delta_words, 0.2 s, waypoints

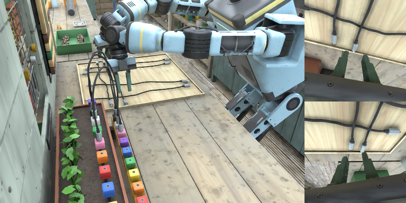R -253 509 1312, -30 86 40, -80 0 -60, 30. L -111 510 938, 12 94 -33, 94 0 33, 30. Base. Camera 577, 0 52 86, 100 0 0

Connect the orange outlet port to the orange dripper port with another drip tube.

R right 0 tipaway 0 L left 1 down 7 near 2 tipaway 0 B500500500
